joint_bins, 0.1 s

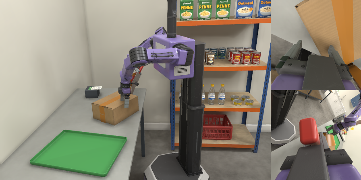R joints 67 122 78 133 -7 -82 -153, 216 -283 257, -5 91 -42, 47 39 79, 26. L joints 100 16 57 110 -82 -60 117, 393 -8 132, 9 -12 -99, 8 -99 13, 94. Torso joints 825. Base. Camera 633 1475 777, -20 -92 -35, -97 23 -4

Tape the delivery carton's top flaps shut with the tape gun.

128 126 125 126 126 130 125 0 127 128 128 128 127 128 128 255 128 128 128 128
